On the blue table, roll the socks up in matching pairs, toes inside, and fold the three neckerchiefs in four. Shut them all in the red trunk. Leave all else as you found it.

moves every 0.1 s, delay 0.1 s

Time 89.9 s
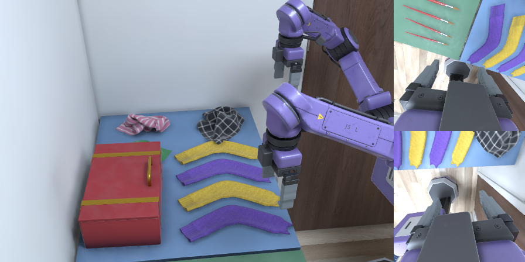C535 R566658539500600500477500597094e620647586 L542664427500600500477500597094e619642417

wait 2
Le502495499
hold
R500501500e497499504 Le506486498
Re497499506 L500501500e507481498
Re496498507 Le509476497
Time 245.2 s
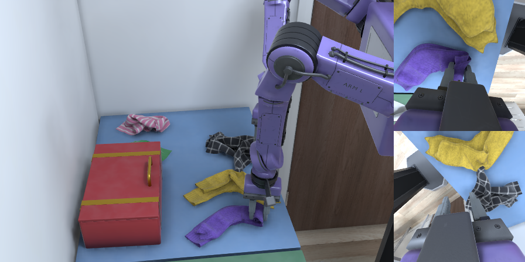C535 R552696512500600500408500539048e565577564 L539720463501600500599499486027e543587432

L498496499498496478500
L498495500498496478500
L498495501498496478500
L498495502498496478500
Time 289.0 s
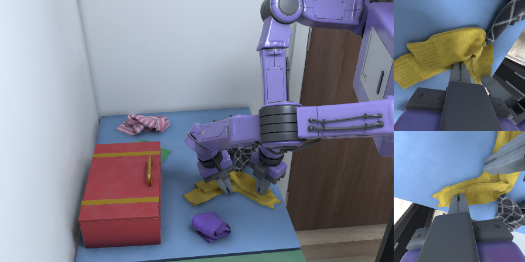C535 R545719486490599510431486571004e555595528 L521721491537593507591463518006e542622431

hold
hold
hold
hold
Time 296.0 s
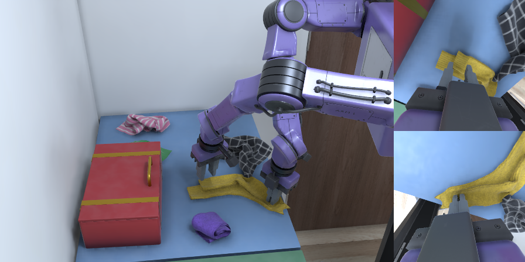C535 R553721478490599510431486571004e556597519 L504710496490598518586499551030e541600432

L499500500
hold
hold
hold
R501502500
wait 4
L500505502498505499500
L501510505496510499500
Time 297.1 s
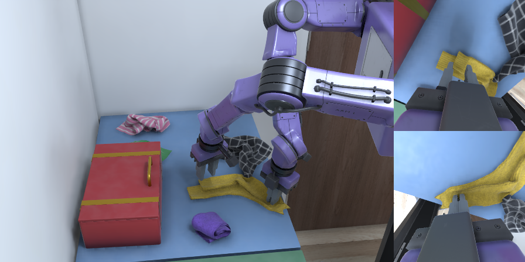C535 R553721478490599510431486571004e556597519 L504710496490598518586500551030e541600433

L501514507494515498500
L501515508493516497497
L500515507492517497500
L500516507493516497500
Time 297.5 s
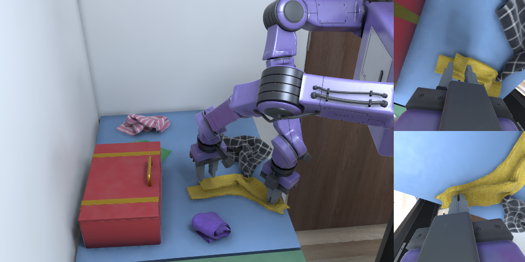C535 R553721478490599510431486571004e556597519 L504714498495599512593500538027e541608436

L501516507493516498500
L501515507493515498500
L501510505495511498500
L500505504497507499500
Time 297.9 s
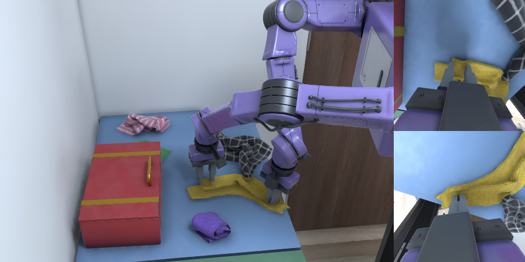C535 R553721478490599510431486571004e556597519 L504719500499600505598500521027e544617442

L499502501
hold
hold
hold
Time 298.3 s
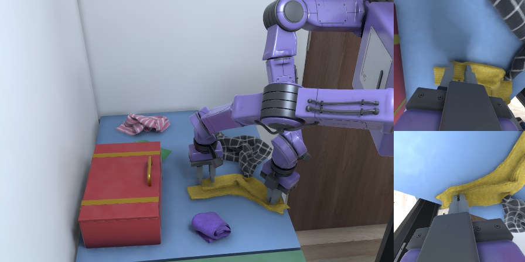C535 R553721478490599510431486571004e556597519 L504720501500600503599500517027e544618443

L500501500
L500503500
L500506500
L500507500
L500508500
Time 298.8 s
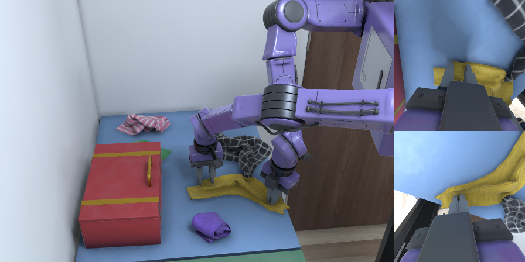C535 R553721478490599510431486571004e556597519 L504722501500600503599500517027e545619443

L500508500
R501503500 L500500500
hold
hold
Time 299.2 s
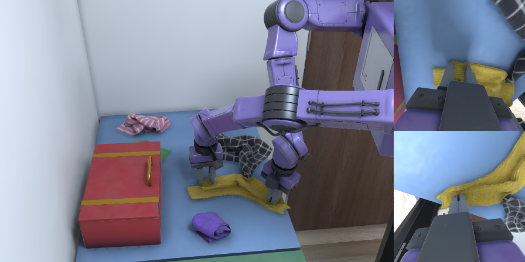C535 R553722478490599510431486571004e556597519 L504722501500600503599500517027e545619443

R500502500
hold
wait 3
L500502500500500500492
L499502500
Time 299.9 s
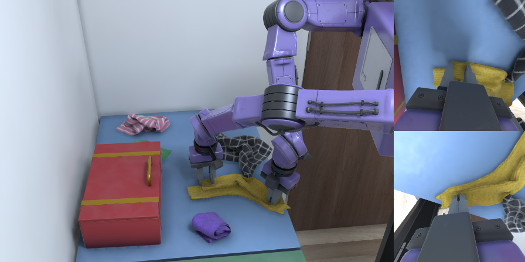C535 R553722478490599510431486571004e556597519 L504722501500600503599500517020e545619443

L499502500500500500493
L498502499
L498502499500500500495
L497502499
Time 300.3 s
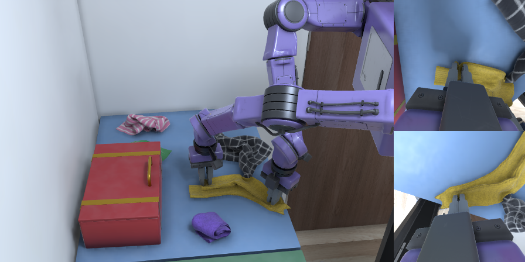C535 R553721478490599510431486571004e556597519 L504722501500600503599500517007e545620443

hold
hold
hold
L498502500500500500495
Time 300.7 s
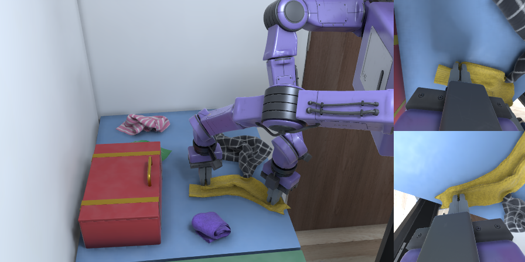C535 R553722478490599510431486571004e556597519 L504722501500600503599500517007e545620443

hold
hold
hold
L497498499502500501500
L496493499504500501500
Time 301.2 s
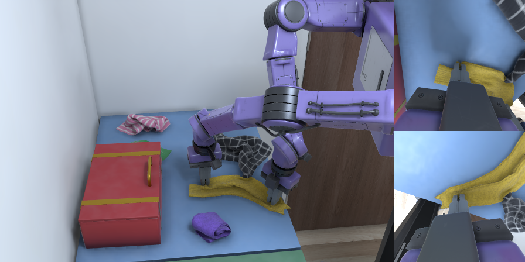C535 R553721478490599510431486571004e556597519 L503722501500600503599500517003e545620443

L494488499505499501500
L494486499505499501500
L491488495505499501500
L487492489505500501500
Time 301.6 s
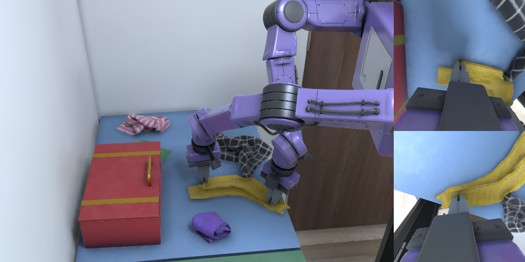C535 R553721478490599510431486571004e556597519 L502718501498600508598500518003e543616440

L484495485506500501500
L483497482506499501500
L483498482506499501500
L483498482505499501500
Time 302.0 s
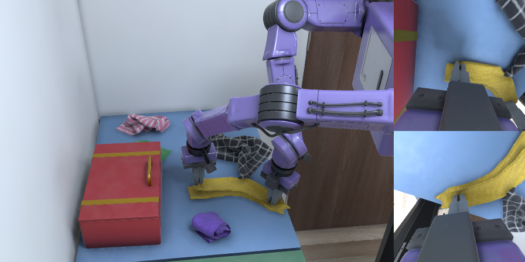C535 R553722478490599510431486571004e556597519 L497717496497599514598500518003e541614433

L483499482505499501500
L484500483505499501500
L489504489
L495508497
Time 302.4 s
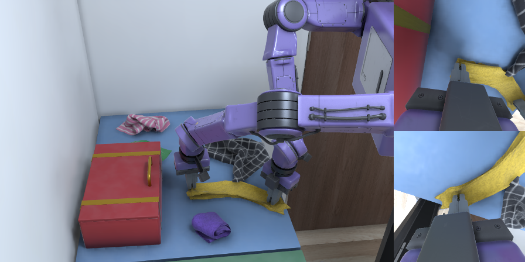C535 R553722478490599510431486571004e556597519 L492716490496598520598500519003e540615428

L500511503
L502512506
L502510505
hold
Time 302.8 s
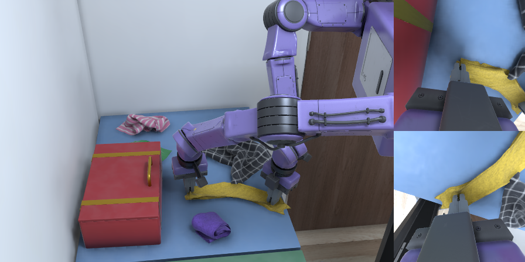C535 R553721478490599510431486571004e556597519 L492720491496598521598500519003e540618429

hold
hold
hold
hold
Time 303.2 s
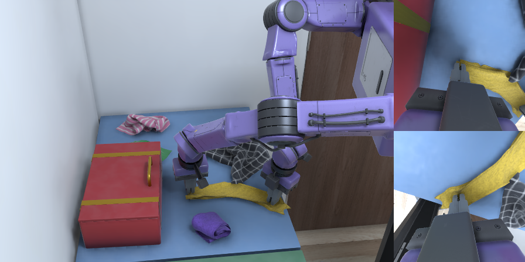C535 R553722478490599510431486571004e556597519 L492721491496598521598500519003e541619429

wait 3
L500501500
L500503500
L500505500
L500507500
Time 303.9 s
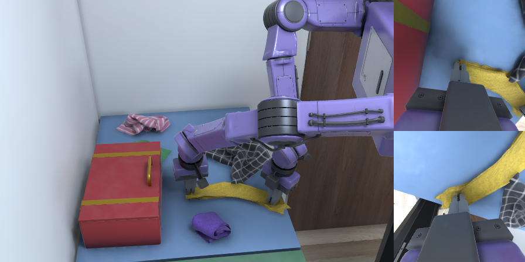C535 R553722478490599510431486571004e556597519 L492721491496598521598500519003e541619430

L500507500
L500500500
hold
hold
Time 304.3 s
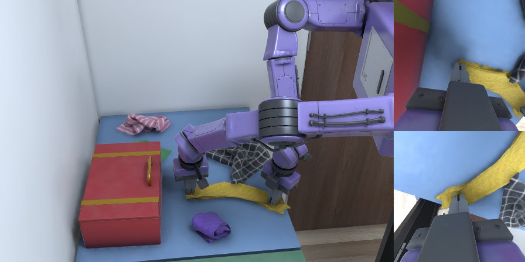C535 R553722478490599510431486571004e556597519 L492721491496598520598500519003e541619430

hold
hold
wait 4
L499501500500500500510
L497502499500500500508
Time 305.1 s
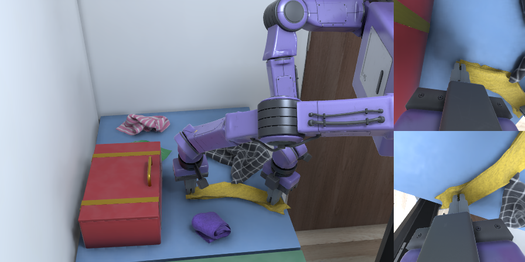C535 R553722478490599510431486571004e556597519 L492721491496598521598500519006e541619430

L496501499500500500505
L495501499
L494501499500500500515
L493501499
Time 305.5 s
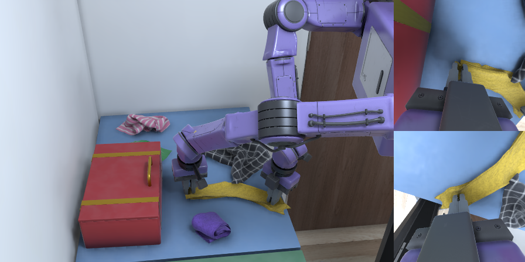C535 R553721478490599510431486571004e556597519 L491721491496598521598500519011e541620430

L494501499
hold
hold
hold
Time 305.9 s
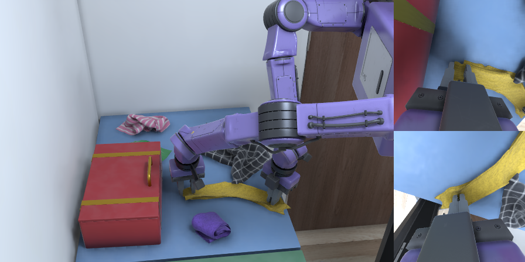C535 R553722478490599510431486571004e556597519 L489721491496598520598500519026e541621430

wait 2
R500502502500499500500
R501502504500495500500 L500501500
R502502507500491499500 L501502501500499500500
R504502509500489499500 L502502501
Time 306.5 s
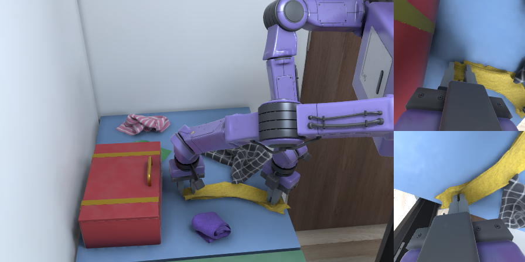C535 R553721479490599509428486568004e556597520 L489721491496598521598500520026e541621430

R504502510500488499500 L503502502500498500500
R504502510500487499500 L504502502500498500500
R504501510500487499500 L504501501500498500500
R504501510500487499500 L504502501500498500500
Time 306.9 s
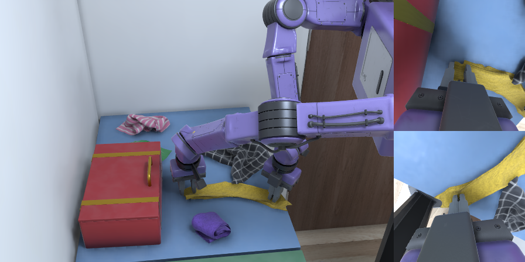C535 R554721481490599508421487560004e556596521 L490721491496598520598500521026e541620431

R504502510500487499500 L503502501500498500500
R504502510500487499500 L503502501500498500500
R504501511500487499500 L503502501
R504501511500487499500 L504502502500498500500
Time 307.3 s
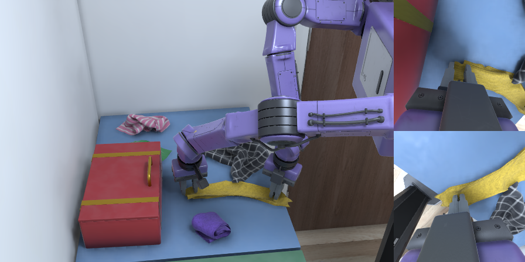C535 R555721484490599506412488546004e556594524 L491721491495598520597500524026e541619430

R503502511500487499500 L504502502
R504502510500487499500 L504502502500498500500
R504502510500487499500 L504502501
R504501510500488499500 L503502501500498500500
